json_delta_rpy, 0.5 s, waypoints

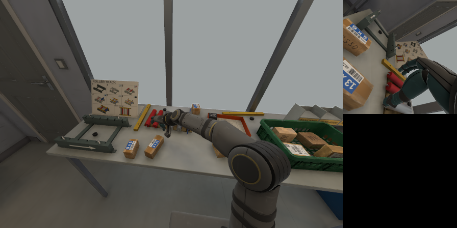R 518 307 978, 33 16 -93, 38 88 29, 69, tips 12 -2 105, 18 80 105, 3 80 106. Base. Camera 26 170 1443, 80 10 -60, 12 -99 0

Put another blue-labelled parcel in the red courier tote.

{"arm": {"position": {"x": -108.4, "y": 137.9, "z": -29.1}, "rotation": {"roll": -5.0, "pitch": -0.6, "yaw": 27.1}, "thumb": {"thumb_x": 0.0, "thumb_y": 0.3, "thumb_z": 0.0}, "index": {"index_x": -0.1, "index_y": -0.1, "index_z": 0.0}, "middle": {"middle_x": 0.0, "middle_y": 0.2, "middle_z": 0.0}}, "base": {"forward": 0.0, "left": -0.1, "turn_left": 0.0}}
